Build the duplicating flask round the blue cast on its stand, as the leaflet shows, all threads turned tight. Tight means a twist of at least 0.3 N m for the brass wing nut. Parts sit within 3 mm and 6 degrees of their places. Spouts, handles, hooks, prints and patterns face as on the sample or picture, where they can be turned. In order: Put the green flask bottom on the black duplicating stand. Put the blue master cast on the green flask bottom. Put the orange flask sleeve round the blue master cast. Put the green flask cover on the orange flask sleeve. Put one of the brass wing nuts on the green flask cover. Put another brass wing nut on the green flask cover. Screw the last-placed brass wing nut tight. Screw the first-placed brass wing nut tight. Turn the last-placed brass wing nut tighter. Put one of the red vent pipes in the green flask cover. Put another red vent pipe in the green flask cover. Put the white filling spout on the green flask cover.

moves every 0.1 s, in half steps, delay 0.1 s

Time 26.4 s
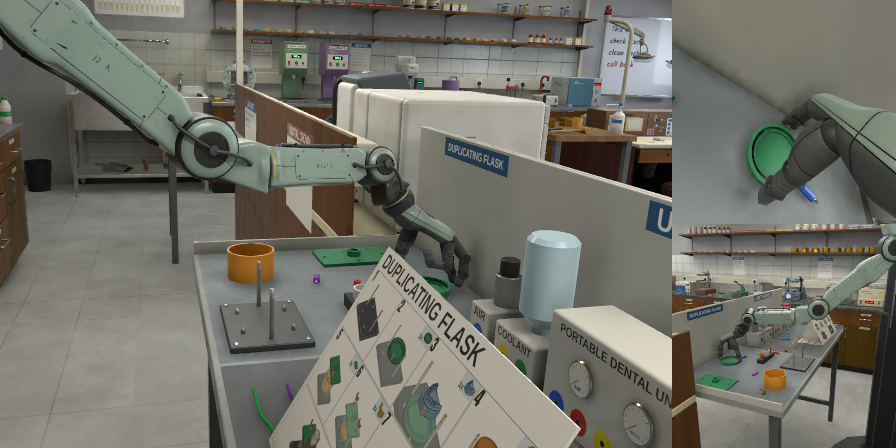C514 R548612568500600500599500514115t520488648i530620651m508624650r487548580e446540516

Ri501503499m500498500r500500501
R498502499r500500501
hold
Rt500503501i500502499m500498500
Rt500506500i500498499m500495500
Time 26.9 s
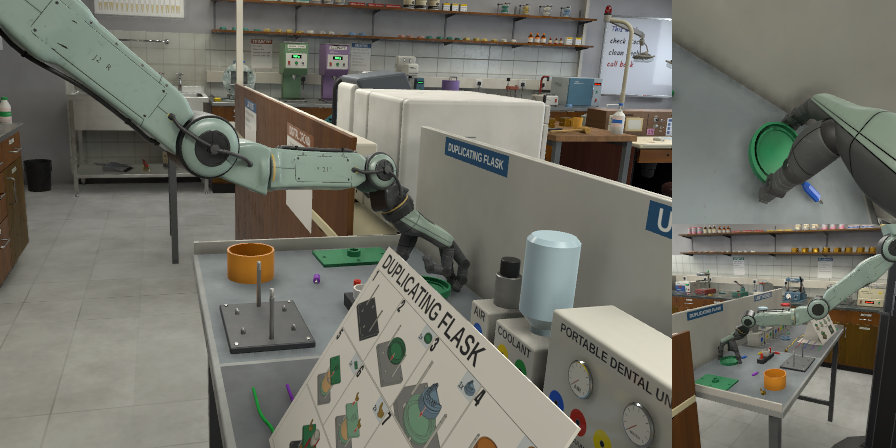C514 R548614568500600501599500514112t519490648i531621651m508622650r487548580e446540516

Ri500498499
Rt500499500i500504499m500495500
Rt500499501m500495500
Rt500502501i500505498m500500501
Rt500512502i500499500m500498500r500500498
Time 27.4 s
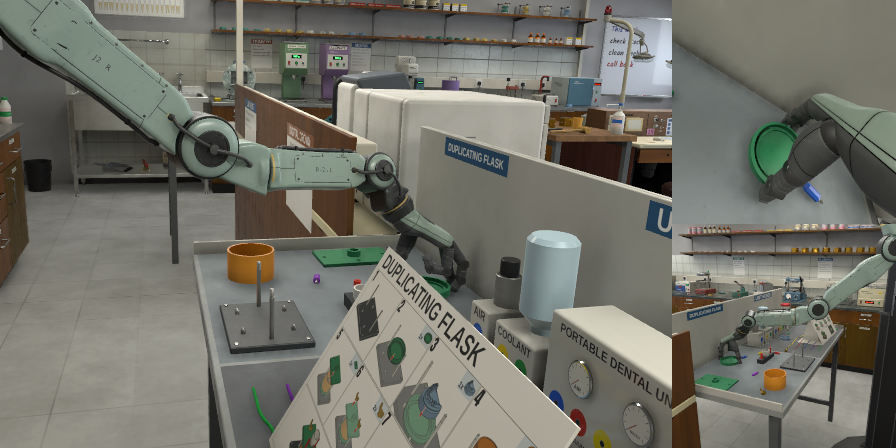C514 R548614568500600501599500514110t519489648i531621651m508616650r487548580e446540516

Rt500520502i500495501m500495500r500500496
Rt500522502i500495501m500490499
Rm500489500r500500496
Ri500495501r500500497
Rr500500497
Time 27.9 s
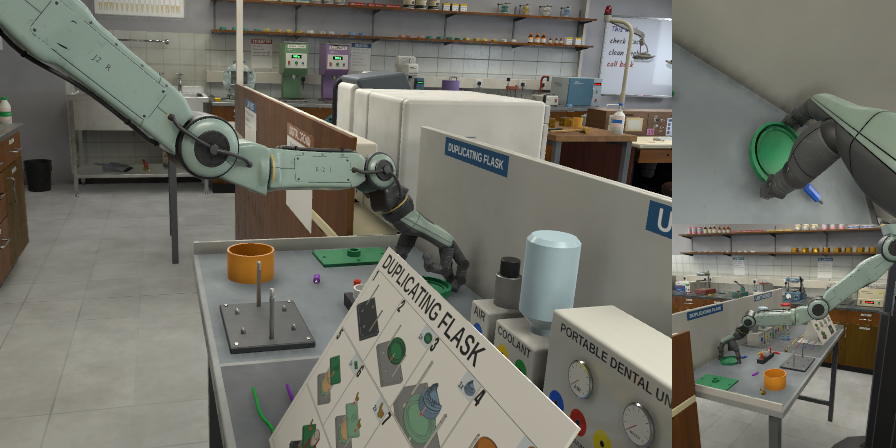C514 R548614568500600501599500514105t519494649i531618651m508617650r487548576e446540516

Rr500500497
R498496499
R492476494r500501497
R484452488
R472444480498498499500i499496501r500501497
